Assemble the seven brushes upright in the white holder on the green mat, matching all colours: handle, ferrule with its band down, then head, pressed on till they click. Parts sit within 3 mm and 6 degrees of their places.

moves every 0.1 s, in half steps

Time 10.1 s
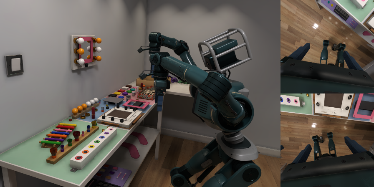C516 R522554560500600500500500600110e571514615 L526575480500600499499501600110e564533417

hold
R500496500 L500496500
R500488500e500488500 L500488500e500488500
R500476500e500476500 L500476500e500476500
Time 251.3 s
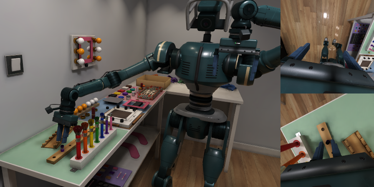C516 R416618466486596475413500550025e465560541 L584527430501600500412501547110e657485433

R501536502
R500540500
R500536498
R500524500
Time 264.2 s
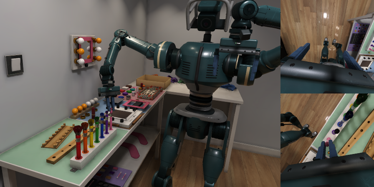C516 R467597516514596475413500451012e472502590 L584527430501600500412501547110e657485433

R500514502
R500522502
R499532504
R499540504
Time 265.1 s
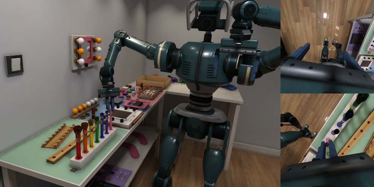C516 R466598515514595473413499451012e471503589 L585527430500600500412501547110e657485433

R501506506
R501504504
R503504503504500499510
R503504503502500499508
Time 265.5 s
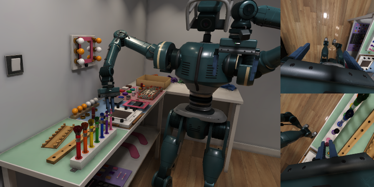C516 R466598515514596474413500451013e471503589 L584527430501600500412501547110e657485433

hold
hold
R500496500
R500484500
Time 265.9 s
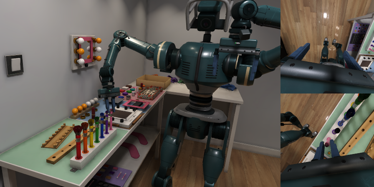C516 R467599516515596475413501452020e471503589 L584527430501600500412501547110e657485433

R500468500
R500444500
R500422502500500500540
R506410510500500500540
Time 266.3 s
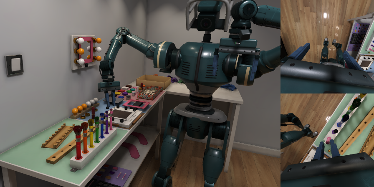C516 R467588516515596475412501452026e475497592 L584527430501600500412501547110e657485433

R512406517500498500540
R520408527502498500540
R527414535502498500537
R528420536
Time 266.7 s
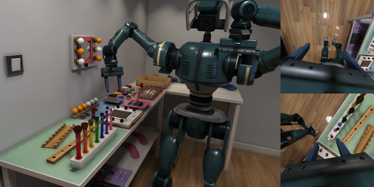C516 R470568521514596476413501451062e487487599 L584527430501600500412501547110e657485433

R527426535
R520444527500500500500
R514462518e531502524
R508482508500498500500e511508513
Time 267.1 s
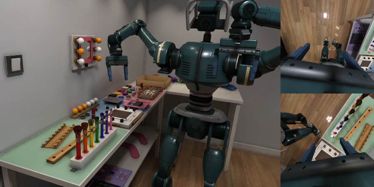C516 R475557527514596476413500451081e498485606 L584527430501600500412501547110e657485433

hold
hold
hold
hold
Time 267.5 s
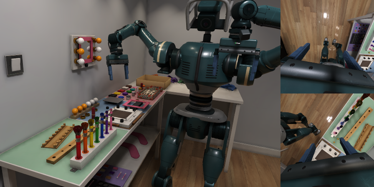C516 R475555527514596476413500450081e498486607 L584527430501600500412501547110e657485433

hold
hold
hold
hold
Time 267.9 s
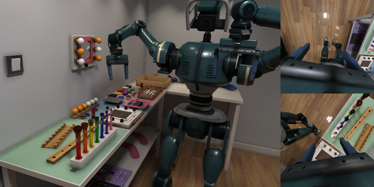C516 R475555527514596476413500450081e498486607 L584527430501600500412501547110e657485433

hold
hold
hold
hold
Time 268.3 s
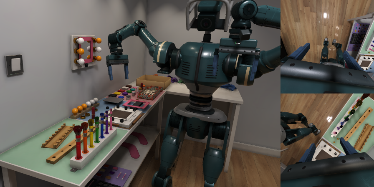C516 R475555527514596476413500450081e498486607 L584527430501600500412501547110e657485433

hold
hold
hold
hold
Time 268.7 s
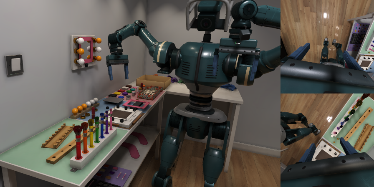C516 R475555527514596476413500450081e498486607 L584527430501600500412501547110e657485433

hold
hold
hold
hold
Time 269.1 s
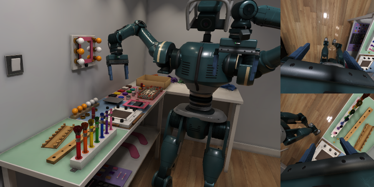C516 R475555527514596476413500450081e498486607 L584527430501600500412501547110e657485433

done
